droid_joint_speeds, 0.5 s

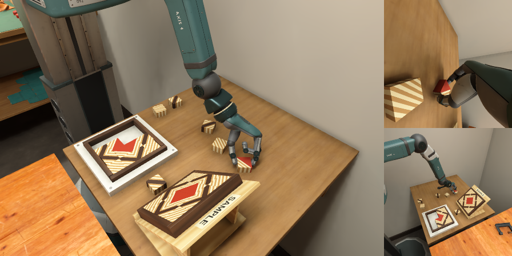R joints -7 78 83 -26 -42, 691 70 23, 31 -37 -88, 77 64 0, 20, tips 15 22 124, 15 71 126, 6 44 68. Torso joints 899. Base. Camera 913 -381 575, -51 54 -67, 73 68 0

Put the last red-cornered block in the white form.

[0.03, -0.02, -0.11, 0.31, 0.50, 0.95, 0.000, 0.000, 0.000, 0.000, 0.000, 0.000, 0.000, 0.000, -0.004, 0.000, 0.000, 0.000, 0.000]
